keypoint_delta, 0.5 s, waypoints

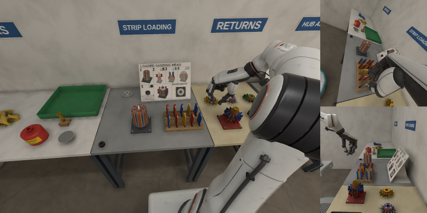R 295 458 520, 0 100 -1, -87 1 49, 10, tips 22 51 175, 33 83 178, 9 83 177, -14 57 93, -30 56 84. Base. Camera 756, 0 69 72, 100 0 0

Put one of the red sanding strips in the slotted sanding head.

R412613567508500519489499484t499497501i500502501m500502501r500500502l500500501 B500500500
